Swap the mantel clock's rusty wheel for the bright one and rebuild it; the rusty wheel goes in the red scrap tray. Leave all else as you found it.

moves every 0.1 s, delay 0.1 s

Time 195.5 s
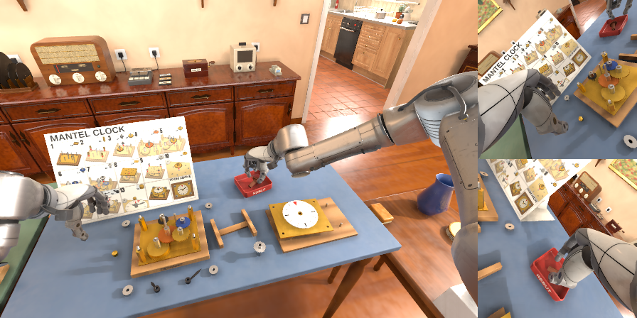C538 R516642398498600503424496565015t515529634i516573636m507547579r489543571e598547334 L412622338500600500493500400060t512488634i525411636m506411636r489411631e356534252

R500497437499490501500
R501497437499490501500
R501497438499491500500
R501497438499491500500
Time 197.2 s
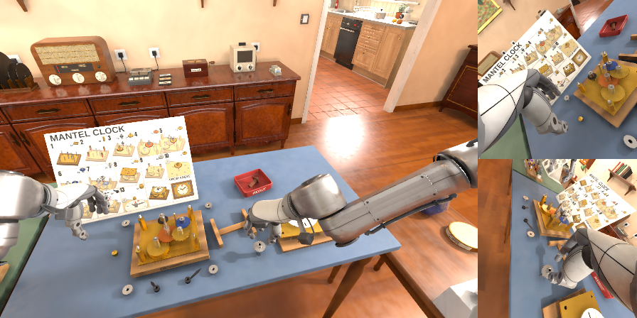C538 R516642339497600501409496541015t515528634i516573636m507547580r489543571e620552320 L412622338500600500493500400060t512488634i525411636m506411636r489411631e356533253

R500512499t499491500i500508500
R500523498
R500525498
R500520498
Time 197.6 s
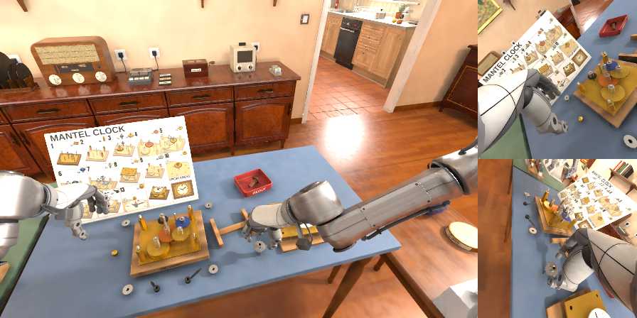C538 R516648338497600501409497541028t514520634i516581636m507547580r489543571e619557321 L412622338500600500493500400060t512488634i525411636m506411636r489411631e356533253

R500511499
hold
hold
hold
hold
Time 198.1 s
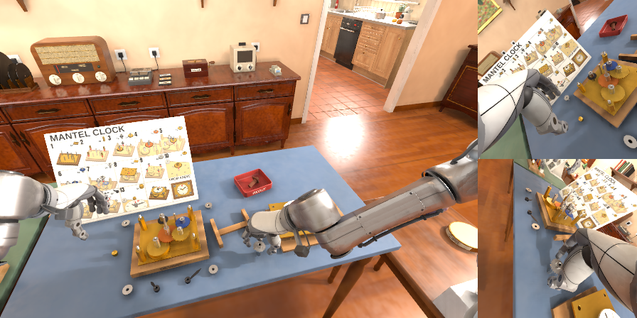C538 R516652338497600501409496541028t513520634i516582636m507547580r489543571e619562321 L412622338500600500493500400060t512488634i525411636m506411636r489411631e356533253

hold
R501499500
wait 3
Rt501505500i500495500
Rt501507500i500493500
Ri500493500
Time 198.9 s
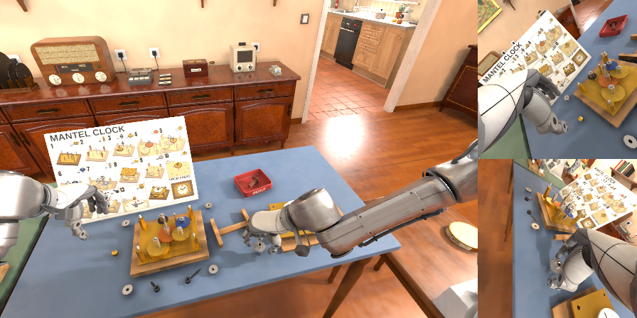C538 R516652339497600501409496541027t514520634i516581636m507547580r489543571e619562321 L412622338500600500493500400060t512488634i525411636m506411636r489411631e356533253

Rt501505500i500493499
Rt501504500i500493499
Rt501504500i500493500
Rt500503499i500496499
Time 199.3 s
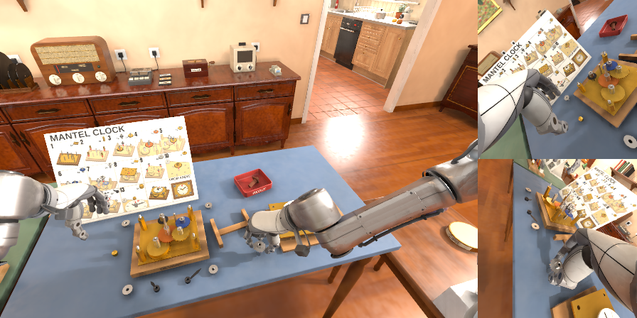C538 R516652339497600501409496541016t515527634i517572636m507547580r489543571e619562321 L412622338500600500493500400060t512488634i525411636m506411636r489411631e356533253

Rt501511497i501491497m500500498r500501498
R500497499t501518495i502484495m500500496r500500497
R500495499t501518495i502485495r500500497
R501490499t500513496i502488496m500500497r500500497
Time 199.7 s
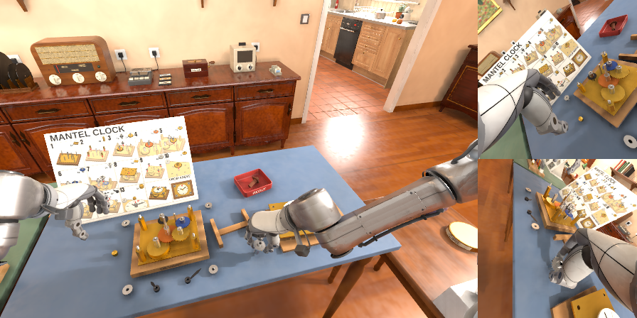C538 R516652338497600501409496541006t516534633i517565634m507547578r489544570e619562321 L412622338500600500493500400060t512488634i525411636m506411636r489411631e356533253

R500486499t500512497i502489497m500500497r500500497
R500487499t500512497m500500497r500500497
R500492499t500512497m500500497r500500497
R500496499t500513496i502488496m500500497r500501497
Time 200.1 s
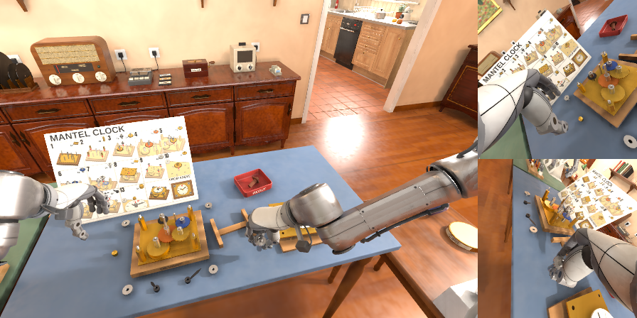C538 R516648339497600501409496541003t516536633i518563634m507547574r489543566e619558320 L412622338500600500493500400060t512488634i525411636m506411636r489411631e356533253

R500498499t500513496m500500497r500501497
Rt500513496m500500497r500501497
Rt500513496m500501497r500501498
Rt500513496r500501498
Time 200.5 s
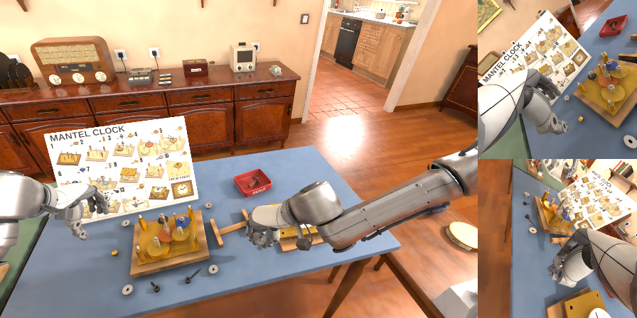C538 R516647339497600501409496541003t516536633i518563634m507547570r489545562e619557320 L412622338500600500493500400060t512488634i525411636m506411636r489411631e356533253

Rt500513496r500502499
Rt500513496m500501499
Rt500513496
R500496499500499500500t500513496
R500479499501494500500t500513496
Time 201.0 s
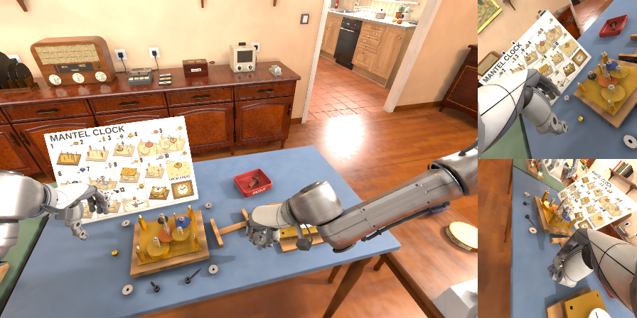C538 R516647339497600501409497541004t516536633i518563634m507549567r489547560e619557320 L412622338500600500493500400060t512488634i525411636m506411636r489411631e356533253

R500460499501488500500t500513496e495454501
R496448501501483500500t500513496e489437502
R490445502501478500500t500513496e481432503
R474455507501475501500t500513496e456430515
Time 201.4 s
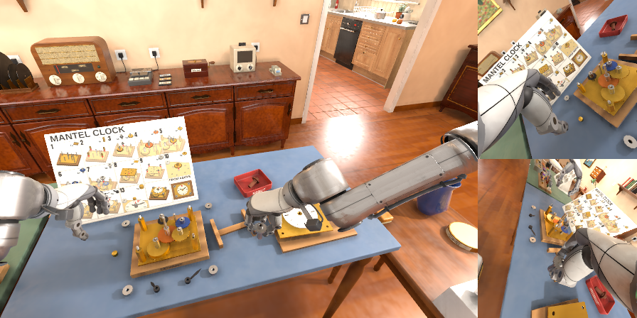C538 R515631339496600502403496523004t516536633i518563634m507549567r489547560e618542320 L412622338499600500493500400060t512488634i525411636m506411636r489411631e356533253

R455470512501474501500t500513496e417424529
R443484519502475500500t500513496e380420531
R440492523503476500500t500513496e371438521
R440496521502476500500t500513496e390473514
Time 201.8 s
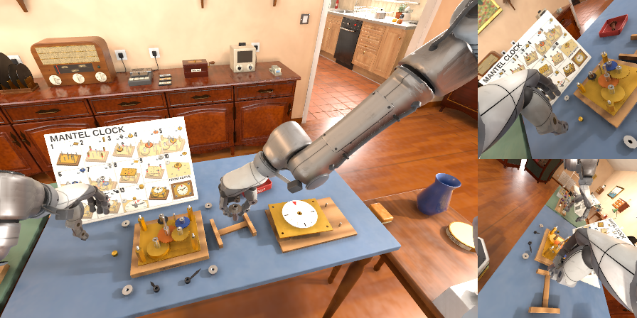C538 R497621345493600502401494486004t516536633i518563634m507549567r489547560e589513329 L412622338499600500493500400060t512488634i525411636m506411636r489411631e356533253

R440498518501474501500t500513496e412502512
R440499518501473501500t500513496e423520512
R438500519501473502500t500513496e434534512
R442506517501474502500t500513496e448548514
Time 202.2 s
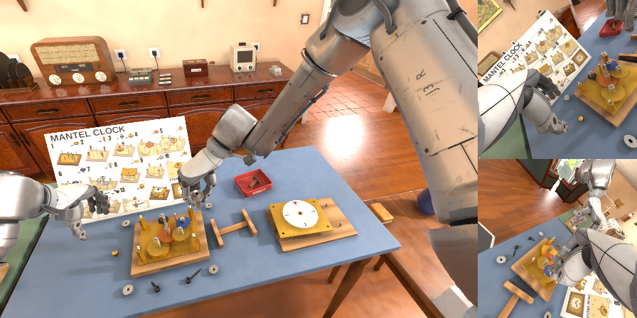C538 R471620354492600502413494450004t516536633i518563634m507549567r489547560e550508334 L412622338499600500493500400060t512488634i525411636m506411636r489411631e356533252

R452517514500477502500t500513496e460561515
R469525511500482502500t500513496e474563514
R487529505500490502500t500513496e491553511
R498523501t500513496e501539509
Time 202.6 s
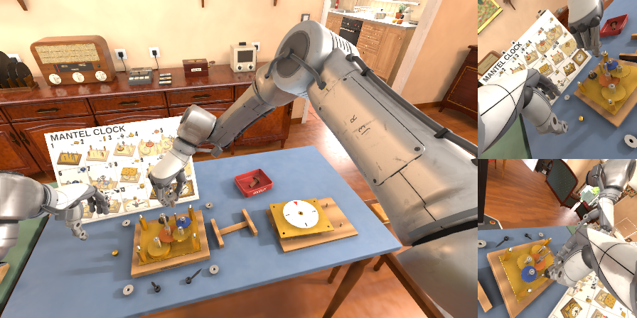C538 R454628359491600499433493426004t516536633i518563634m507549567r489547560e533529339 L412622338500600500493500400060t512488634i525411636m506411636r489411631e357533252

R502512499501500501500t500513496e501521505
R502502500501500501500t500513496
Rt500513496
Rt500513496
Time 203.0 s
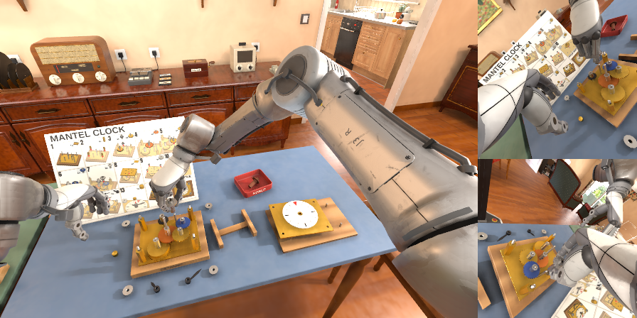C538 R453633360490599499434492425004t516536633i518563634m507549567r489547560e533538341 L412622338500600500493500400060t512488634i525411636m506411636r489411631e356533252

Rt500513496
Rt500513496
R501498499t500513496
Rt500513496
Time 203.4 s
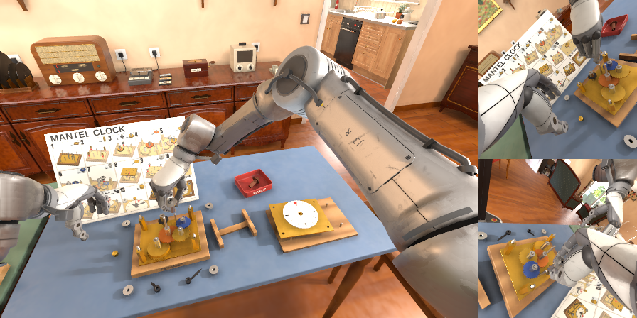C538 R453633360489599499434492425004t516536633i518563634m507549567r489547560e533538341 L412622338500600500493500400060t512488634i525411636m506411636r489411631e356533252

Rt500513496
Rt500513496
R502499499t500513496
Rt500513496
Rt500513496
Rt500513496
R502499499t500513496
Rt500513496
R502502499t500513496
R502506499500500499500t500513496e499512501
